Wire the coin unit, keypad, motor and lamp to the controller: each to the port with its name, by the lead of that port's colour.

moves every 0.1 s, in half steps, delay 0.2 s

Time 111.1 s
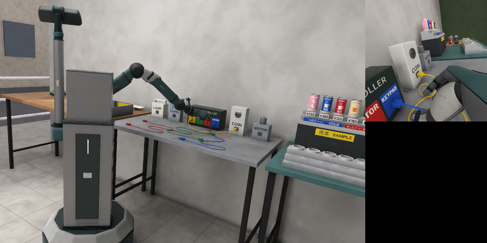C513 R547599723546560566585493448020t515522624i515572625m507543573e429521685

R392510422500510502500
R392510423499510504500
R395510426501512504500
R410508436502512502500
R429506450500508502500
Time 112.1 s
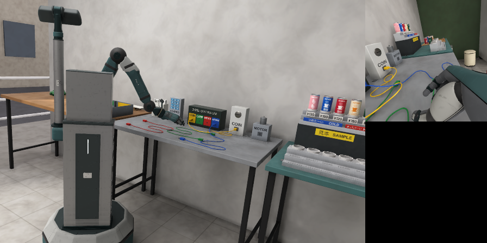C513 R505603692554560559576496435020t515522624i515572625m507543574e404502674

B498500502
B494500506
B488500511
B483500515
B479500519
B475499523
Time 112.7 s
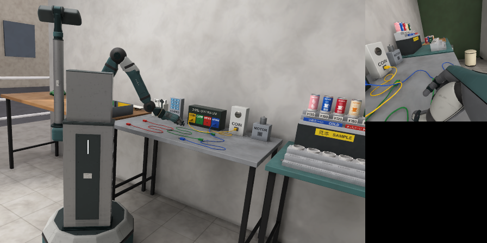C513 R505603692553560560577496436020t515522624i515572625m507543574e404502672

R500500502 B470499528
B465499531
B460499534
R500500500500500500500 B456499538
B453498542
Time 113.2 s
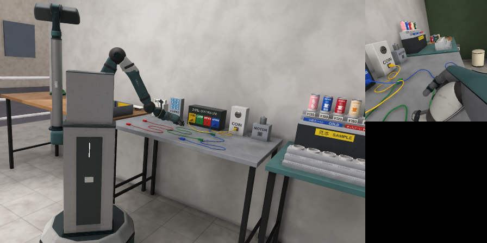C513 R504603690548560564582496442020t515522624i515572625m507543574e405502661

B449498546
B445497549
B441497551
B438497554
R499500502 B436497556
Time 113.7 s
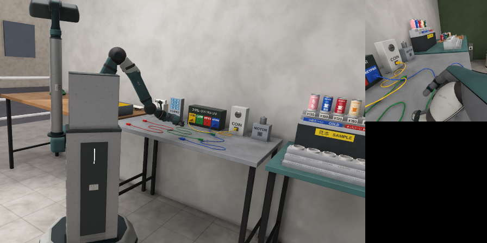C513 R503603686537560571590496457020t515522624i515572625m507543574e410502642

B433496560
B430496563
B428495563
B426495565
B424495566
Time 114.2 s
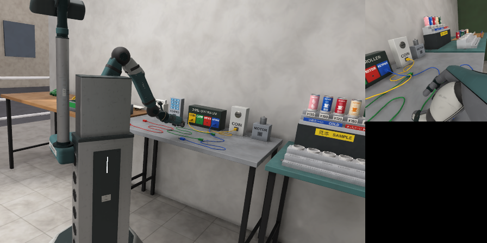C513 R503603680521560577597496477020t515522624i515572625m507543574e421502618

B423495566
B422495568
B421495569
B421494569
B420494571
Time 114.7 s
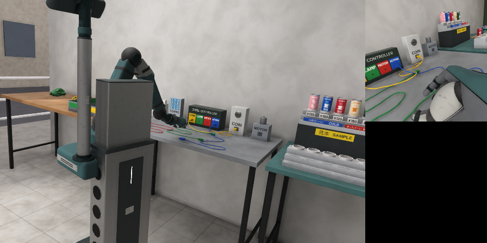C513 R505603673502560580600496501020t515522624i515572625m507543574e440502593

B420494570
B421495567
B422494568
B423494567
B424495566
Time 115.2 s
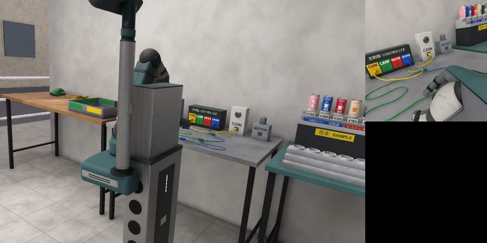C513 R508603668484560578597496523020t515522624i515572625m507543574e466502573

B426495562
B428495563
B430495561
B432496557
B435496554
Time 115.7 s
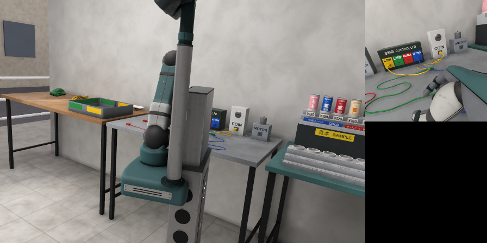C513 R512603662463560571587496549020t515522624i515572625m507543574e494502561

B438496552
B441497550
B444497545
B448498542
B452498539
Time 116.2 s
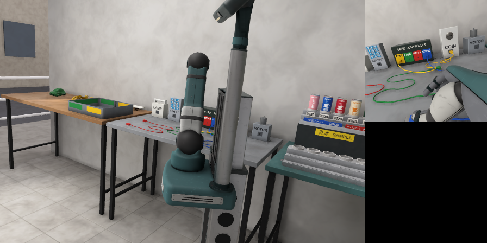C513 R517603659449560562575496566020t515522624i515572625m507543574e520502556

R500500502 B456498535
B460499532
R500500500 B464499527
B468499524
B473499521
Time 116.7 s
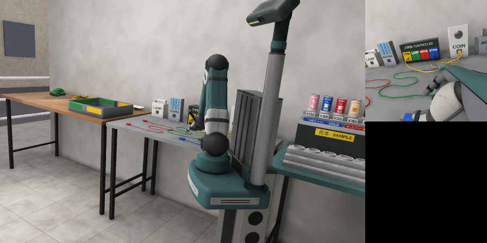C513 R521603657441560553565496576020t515522624i515572625m507543574e540502556

B478500516
R500500500 B483500512
B487500510
B492500508
hold
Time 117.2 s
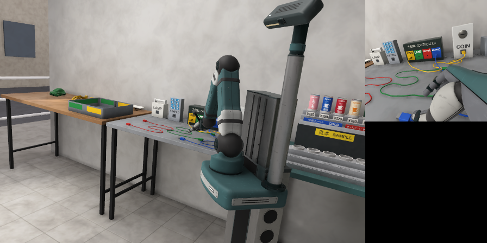C513 R524603657437560549559496581020t515522624i515572625m507543574e551502557

hold
hold
R489512507501500503500 B500500500
R477528514501498504500
R464542522500498506500
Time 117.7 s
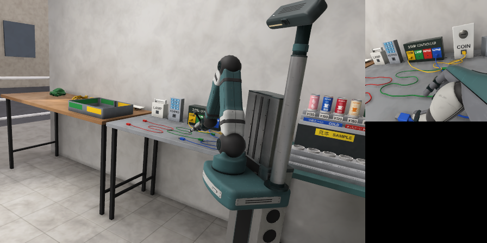C513 R525603657436560548558496581020t515522624i515572625m507543574e552502558

R458548527501496509500
R461548526501498509500
R466544521502498507500
R475536513501498504500
R484528510
